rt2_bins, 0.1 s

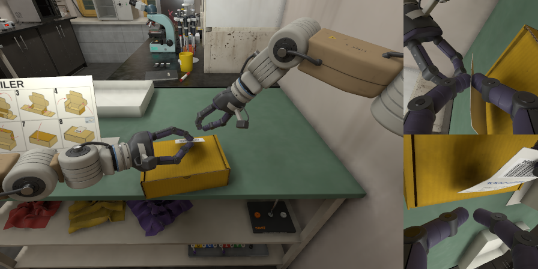R 564 -33 141, 20 58 -79, -33 80 50, 4, tips 0 -10 146, 0 10 146. L 488 12 150, 46 -87 -16, -43 -6 -90, 0, tips 0 8 146, 0 -6 147. Base. Head -3 38. Camera 122 -4 462, 78 -4 -62, -5 -100 0

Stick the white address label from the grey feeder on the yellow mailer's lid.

0 127 133 125 129 128 126 246 128 128 128 128 128 128 128 128 124 128 130 128 255 128 128 128 128 128 128 128 128 128 128 128
